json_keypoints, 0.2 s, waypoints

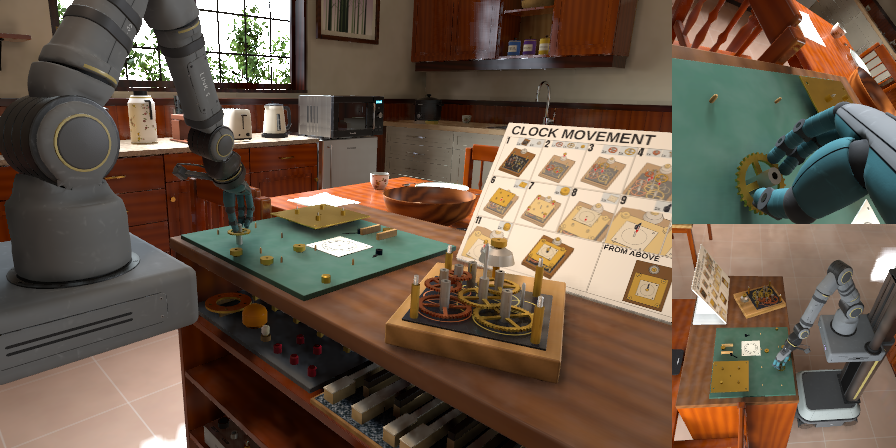R 424 209 52, 3 2 -100, 87 50 4, 22, tips 13 22 104, 20 57 106, 5 57 105. Base. Camera -98 -657 323, 65 71 -26, 74 -67 1
{"arm": {"points": [419.9, 206.1, 172.1, 405.8, 198.6, 51.4, 441.9, 219.3, 53.1], "thumb": [12.6, 22.3, 104.4], "index": [19.7, 56.6, 105.5], "middle": [5.2, 56.5, 105.2]}, "base": [0.0, 0.0, 0.000]}

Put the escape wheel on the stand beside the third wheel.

{"arm": {"points": [419.9, 206.0, 172.1, 410.3, 201.1, 51.6, 437.3, 216.6, 52.8], "thumb": [12.6, 27.3, 104.4], "index": [19.7, 50.7, 105.5], "middle": [5.2, 51.6, 105.2]}, "base": [0.1, -0.1, 0.000]}
